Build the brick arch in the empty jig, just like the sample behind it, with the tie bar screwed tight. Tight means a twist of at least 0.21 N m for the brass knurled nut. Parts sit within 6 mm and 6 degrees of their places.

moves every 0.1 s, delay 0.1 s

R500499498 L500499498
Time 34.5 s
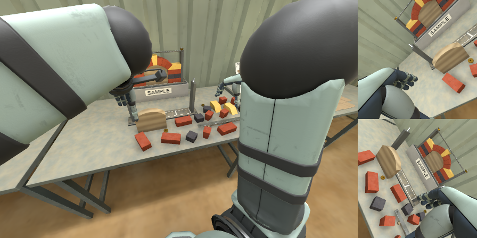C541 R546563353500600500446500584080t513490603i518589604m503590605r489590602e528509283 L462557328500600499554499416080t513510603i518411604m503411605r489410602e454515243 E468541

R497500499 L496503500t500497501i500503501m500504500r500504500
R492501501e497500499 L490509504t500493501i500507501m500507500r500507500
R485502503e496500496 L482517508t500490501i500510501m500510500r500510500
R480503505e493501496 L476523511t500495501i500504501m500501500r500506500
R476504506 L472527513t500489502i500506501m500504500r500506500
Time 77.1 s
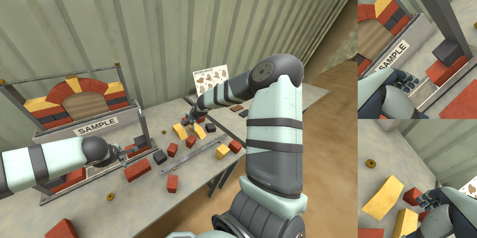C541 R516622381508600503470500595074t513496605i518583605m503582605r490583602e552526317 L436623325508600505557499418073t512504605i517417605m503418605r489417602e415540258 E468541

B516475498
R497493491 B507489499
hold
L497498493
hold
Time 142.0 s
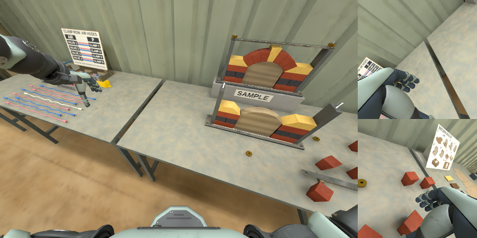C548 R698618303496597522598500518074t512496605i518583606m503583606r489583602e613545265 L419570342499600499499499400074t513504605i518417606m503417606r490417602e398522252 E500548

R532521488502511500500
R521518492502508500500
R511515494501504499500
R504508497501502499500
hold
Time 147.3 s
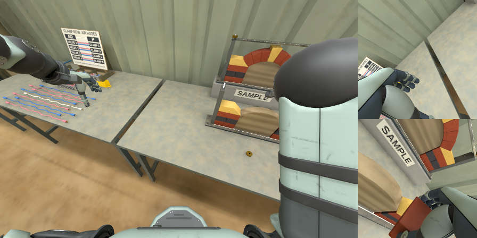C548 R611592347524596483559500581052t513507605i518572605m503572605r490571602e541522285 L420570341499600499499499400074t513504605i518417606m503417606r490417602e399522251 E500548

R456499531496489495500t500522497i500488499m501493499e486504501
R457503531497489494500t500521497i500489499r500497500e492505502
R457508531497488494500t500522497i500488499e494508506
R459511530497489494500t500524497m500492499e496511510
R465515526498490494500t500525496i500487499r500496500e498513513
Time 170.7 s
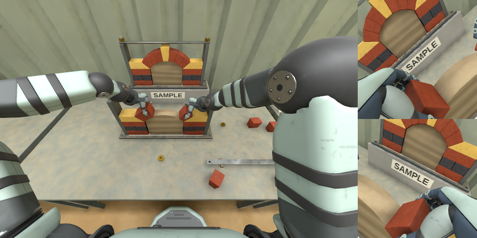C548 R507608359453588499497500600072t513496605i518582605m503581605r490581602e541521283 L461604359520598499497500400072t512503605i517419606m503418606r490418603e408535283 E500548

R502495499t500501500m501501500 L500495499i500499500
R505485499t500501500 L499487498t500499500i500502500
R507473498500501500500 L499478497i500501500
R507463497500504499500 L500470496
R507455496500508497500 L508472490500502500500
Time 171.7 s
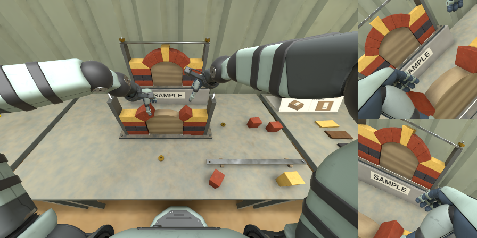C548 R518572358464593511528500596074t513496605i518582605m504583605r490583602e539508260 L476594346520598497487500401074t512504605i517417606m503417606r490417602e412528280 E500548

R548493502498515495500 L533513475499507499500
R550506503498516495500 L532514475499507500500
R551515503498516495500 L532515475500507500500
R549520503498515496500 L532515474500507500500
R547523503497515496500 L532515474500507500500
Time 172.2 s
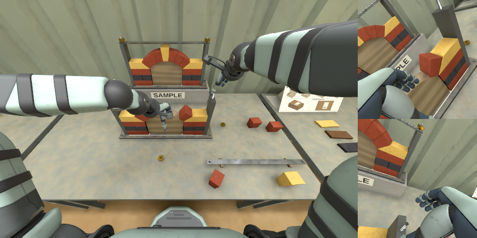C548 R543574360475596516552500585074t513496605i518582605m504583605r490583602e540508262 L491601334520598494475500403074t512504605i517417606m503417606r490417602e420527284 E500548

R547524504497516495500 L532515474500507499500
R546526505497516496500 L532515474500507499500
R543527505497515496500 L530514474500506500500
R543528504496515496500 L530514473499506500500e527503511
R543529504496516497500 L531513473500507500500e527505511
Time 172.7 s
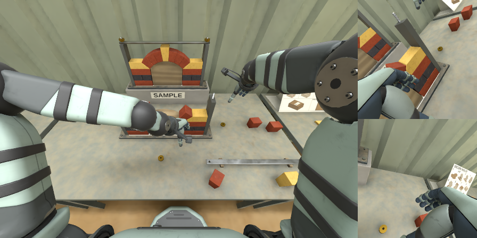C548 R568589364487598515575500566074t513496605i518582605m504583605r490583602e543515276 L509610320520598492463500407074t512504605i517417606m503417606r490417602e434526289 E500548

R541529506496516497500 L530512472500507499500e529503508
R541530507496515497500 L530511471500507499500e531502505
R540531506496515497500 L530511472500507500500
R540532507496515497500 L530511471500507500500
R539532508496516498500 L529511471500506499500
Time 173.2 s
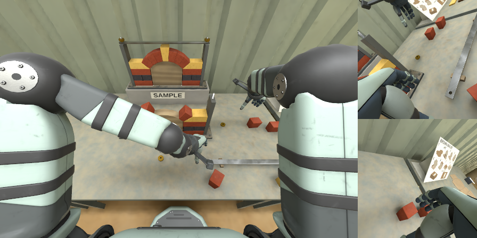C548 R594608368496600509592501538074t513496605i518582605m504583605r490583602e549529293 L527617303518598489450499414074t512504605i517417606m503417606r490417602e452527291 E500548

R539533508495516498500 L529513471500506499500
R536532508496514498500 L526515474499507500500
R532529507496513499500 L521516478499506500500
R525523506497510499500 L514517483500504500500
R517516504498506499500 L508515490500503499500
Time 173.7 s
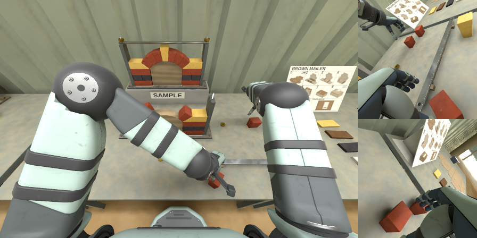C548 R611624373498600501599501514074t513496605i518582605m504583605r490583602e559552305 L539625291517597486441499419074t512504605i517417606m503417606r490417602e468532290 E500548

R510509502500503499500 L502511495
R503503500 L499505497
hold
R499499498500500500500
hold
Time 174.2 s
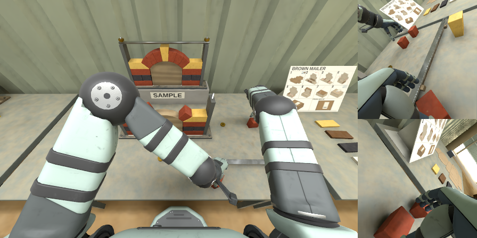C548 R616628374499600501599501510074t513496605i518582605m504583605r490583602e562557307 L541629289518597485440499420074t512504605i517417606m503417606r490417602e471534291 E500548

hold
hold
R498498498
R496498498 L497499499
R496498499
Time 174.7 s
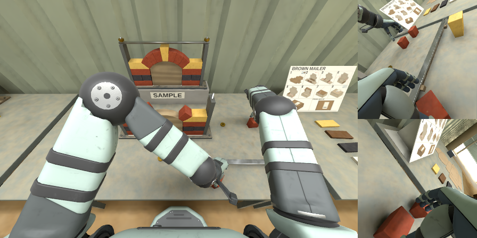C548 R615628374499600500599501510074t513496605i518582605m504583605r490583602e561557307 L541629289518597485440499420074t512504605i517417606m503417606r490417602e470534291 E500548

hold
hold
R500505498r500499500 L499505499r500502500
R501511497t500502500i500499500r500497500 L499511499501500500500t500497500i500503500m500503500r500503500
R500519498500499500500t500508501i500496501m500498500 L499520499t500493501i500503501m501502500
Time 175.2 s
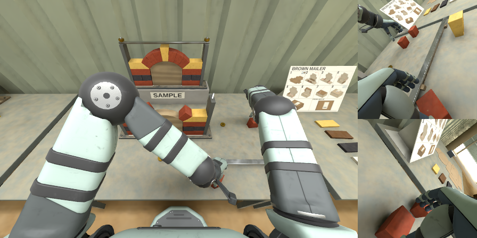C548 R615631374499600500599501510073t513496605i518582605m504583605r490582602e562559307 L541632289518597486439499420073t512503605i517418606m503417606r490418602e472536292 E500548

R500524499500498500500t500501500i500499500m500499500 L499525499t500500499i500500499m500501500e509521510
R499522498t500502500i500499500 L499522500t500499500i500499500e504522512
R499515499t500510500i500495500m500497500r500496500 L499515500t500491501i500505501m500503500r500504500e501519510
R498509498t500499500i500501500m500499500r500498500 L498510498t500499500i500501500m500501500r500502500e499514508
R498505498t500501500i500498500m500496500r500495500 L498506498t500497500i500504500m500504500r500505500e498512507
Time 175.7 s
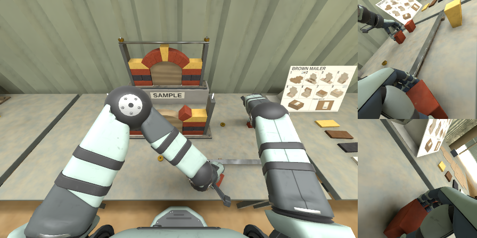C548 R615641374499600500599501512062t513504605i517578606m504580605r490578602e563565308 L540642289518597486439499420062t513496606i517422606m503420606r490422602e474545296 E500548

R499502498t500496499i500496499m500494499r500494500 L499503499t500497499i500505499m500506500r500506500
Rt500497500i500491500m500490500 Lt500493499i500508499m500510499
Rt500497500i500491500m500490500r500495500 Lt500495500i500505500m500507500r500503500
Rt500514500i500495500m500497500 Lt501488500i500504501m500502500r500502500
Rt501530497i500490499m500496499 Lt502474497i500511500m500504500
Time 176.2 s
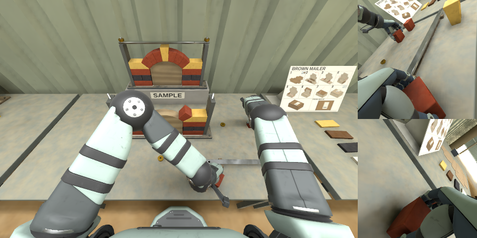C548 R615642374499600500599501512057t513501605i517570606m504570605r490571602e563566308 L540643289518597486439500420055t513495605i517427606m503427605r490427602e474547297 E500548

Rt502539493i500484498m500493499 Lt503465493i500517499m500507499
R499497498t502533493i500481498m500490498r500494500 L499498499t502467493i500518498m500509498r500506500
R499490498t501534492i500477497m500486498 L499493499t502466491i500521497m501512498
R495482497 L498487500500499499500i500522497m501513498r500507500
R485475491502496500500 L493481505500498499500t501465491
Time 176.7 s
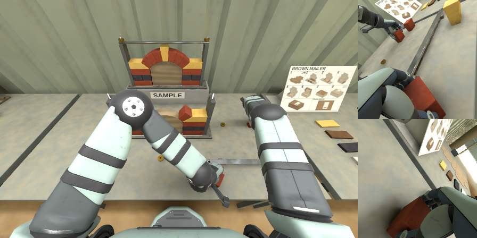C549 R615640373499600500599501512052t514507605i518571606m503571605r490571602e561562307 L540641289518597486440499420052t514492605i518427606m503427605r490427602e472545297 E500548

R474471486503491500500r500494499 L486477511499497499500t501466491i499520497m500511498
R465469481504488500500 L480475517499495498500t500469493i499518498
R459469478504486501500t500533493i499480497m500489498e475451478 L476476521499494498500t500472494i500516498m500509498r500505500
R457470476504485501500e475455475 L475478523499494498500t500475496i500514499m500508499r500504500
R458472476504485502500t500531494i499482497 L475479523499494498500t499477496i500513499m501507499
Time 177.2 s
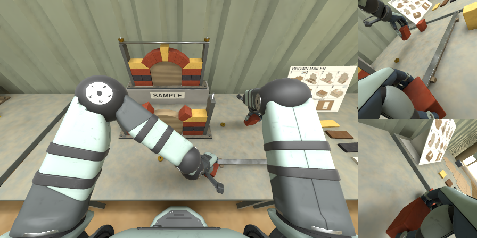C548 R596623363498600507594499535052t513506605i517570606m503570605r489570602e550534297 L530628300523596486448500415052t513493605i517428606m503428605r489428602e456537297 E500548

R459473477504486502500m501490498 L475479523499493498500t499478497i500512499m501506499
R458473476504485502500t500530494r501495500 L475479524499493498500t499479497i500511499
R458472476504485503500i500483498m501491498 L475478524499493498500r501503500
R458472476504485503500 L474477523499493497500t500477496i500512499r501504500e463499494
R459471477504485503500t499529495i500484498 L475477522499493497500t500475496i500513499m500507499
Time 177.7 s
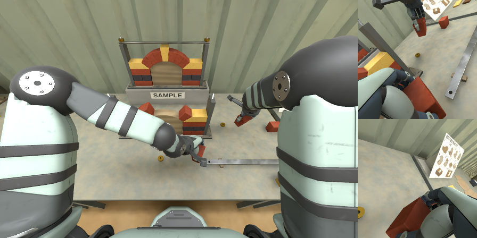C548 R574609351491599514580499560052t513505605i517570606m504570605r490570602e541516277 L517617314529595487459500409053t513493605i517428605m504427605r490427602e435533295 E500548

R459471477503485504500t499528496i500485498 L475477522499494498500t501474496i500514499m500508499r500504500
R459472478503485504500t499527496m500492498e500481461 L476476522500494498500t501473495
R461473479503486504500e514483463 L477476521500493498500
R469479484502489503500e548486475 L482481516499494498500
R477486490501492503500e573496492 L488486511500496499500
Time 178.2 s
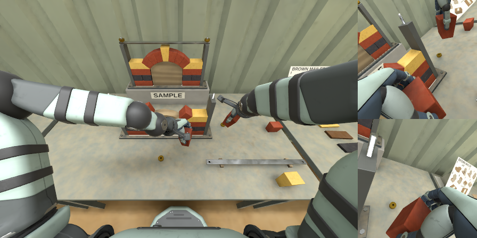C548 R554596341482597516563499578052t512505605i517570605m504570605r490570602e549505257 L506606325534594489470500405052t512493604i518428605m503427605r490427602e421532289 E500548

R482488493501493503500e562503500 L491489510500497499500
R483487493501493502500e541505500 L490489510500497499500t501474496
R473483492502491502500e527505499 L484486513500496499500
R459478491502487504500t501528496e519504498 L477482518500495498500t501475496i500513499
R452479496502486505500e512506508 L473480520499494497500
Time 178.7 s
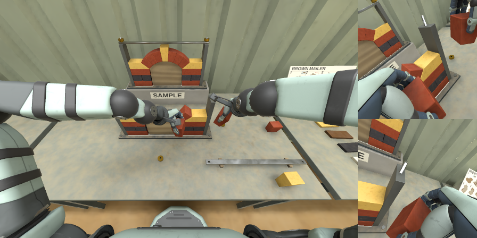C548 R538587336473595515547499588052t512505605i517570605m503570605r490570602e571507255 L497598334537592492478500402052t512493605i518428605m503427605r490427602e413532285 E500548

R450483506502485505500e510510523 L472481523499493497500t501476496m500507499
R454491517501485504500e503513533 L473485525500493498500
R458499527501485505500 L473488526500493498500
R460507532502485505500 L472490526500493498500
R463512533502485505500 L471492525500493497500
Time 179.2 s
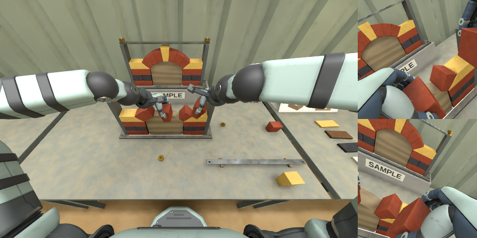C548 R514583345463592508522500597052t512505605i517570605m503570605r490570602e570513271 L483591347542591495490500401052t512493605i518428605m503427605r490427602e406534281 E500548

R469517530501486505500 L474496523500494497500
R476521526501487505500e489522532 L477502521501495498500
R484522518501491504500 L484506515501496499500
R492519509501495502500 L492507508
R497512502501497501500 L497505503500499500500
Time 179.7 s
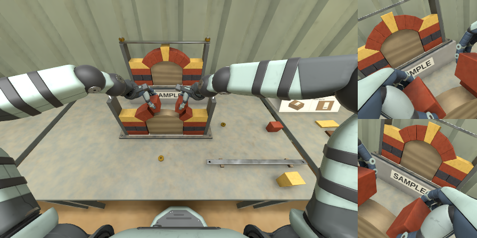C549 R499595359455589500499500600052t512505605i517570605m503570605r490570602e566523285 L471593358546589500499500400052t512493605i518428605m503427605r490427602e403538281 E500548

hold
hold
Rt502529496
hold
hold
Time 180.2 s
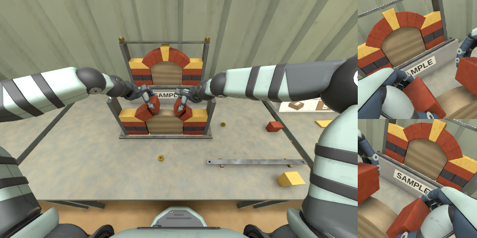C548 R499596359454589500498499600052t512505605i517570605m503570605r490570602e566524286 L471593359546589500500500400052t512493605i518428605m503427605r490427602e403538282 E500548

R501499499
R502499499t502530495i500484498m500491499 L502499498
L503498498
L502498498
R502498498
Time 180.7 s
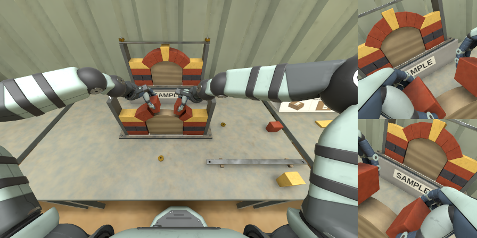C548 R499596359454589500498500600052t513505605i517570606m503570605r490570602e566524286 L471593359546589500500500400052t512493605i518428605m503427605r490427602e403538282 E500548

hold
R501499499 L500499499
R500504499 L500504499500500501500
R499509498501500501500 L501509498499501502500
R499510498 L501511498
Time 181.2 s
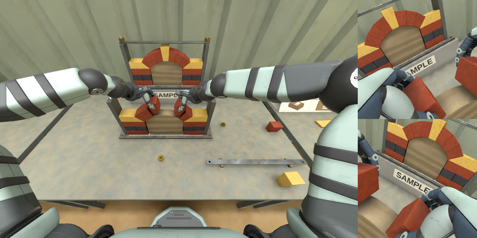C548 R499598359454589500498499600052t513505605i517570606m503570605r490570602e566525287 L471596359545589499499499400052t512493605i518428605m503427605r490427602e404539283 E500548

R500509498500499501500t500523498i500488499m500493499r500496499 L500511499500501501500t501482499i499509500m500505500r500503500
R500507498t500508500i500496500m500498500r500499500 L499508498500501501500t500494500i500503500m500502500r500501500
R501504498t500499500i500501500m500501500r500501500 L499503498t500501500i500499500m500499500r500499500
R501501498 L499500498
Ri500501500m500501500r500501500 Li500499500m500499500r500499500
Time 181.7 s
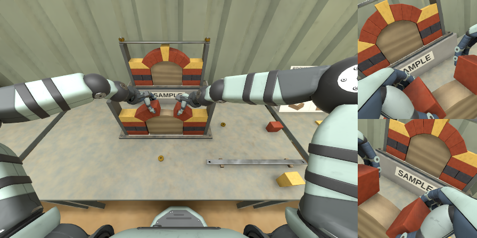C548 R498602359453588500497499600056t513503605i517571606m503571605r490571602e566526289 L470600359544590498498499400056t513495605i517426605m503426605r490426602e403540283 E500548

Rt500499500i500501500m500501500r500501500 Lt500501500i500499500m500499500r500499500
Rt500498500i500503500m500503500r500503500 Lt500503500i500497500m500497500r500497500
Rt500494500i500507500m500508500r500508500 Lt500508500i500493500m500493500r500493500
Rt500492500i500510500m500510500r500511500 Lt500509500i500491500m500491500r500491500
Rt500495500 Lr500492500
Li500498500m500497500r500497500
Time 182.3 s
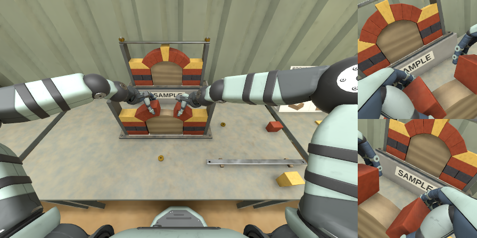C548 R499602359453588500497499600073t513495605i518581606m503581606r490581602e566527289 L470600359544590498498499400074t512504605i518417605m503417605r490417602e403540283 E500548

R501498499
R503490499 L500496499m500501500
R507480499 L499491499t500499500
R513470498500503499500 L497486498
R518462498500506498500 L496484498
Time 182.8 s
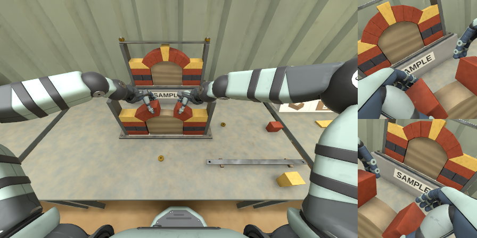C548 R503592359454589501501499600074t513495605i518582606m503582605r490583602e568523285 L469596359544590498498499400074t513504605i518417605m503417605r490417602e403539282 E500548

R526460498500510497500 L494482497
R535463498500513496500 L491482497500500501500
R543472498499515495500 L488484496500500503500
R548480499499515495500 L487486494500500504500
R551489500499515495500 L486488493500500505500e497496493
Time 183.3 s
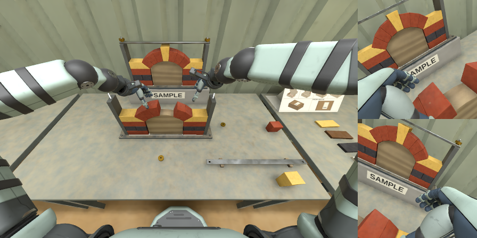C548 R525576360463592512527499596074t513495605i518582606m503582605r490583602e572514272 L463587357540592498498499400074t513504605i518417605m503417605r490417602e402535278 E500548

R552496500498515495500 L485489492500500505500e496497493
R552502500498515496500 L484490492500500505500
R552505500498515496500 L484491491500499506500
R551509500498514495500 L485490491500500505500
R551513500498515495500 L484489491500500505500
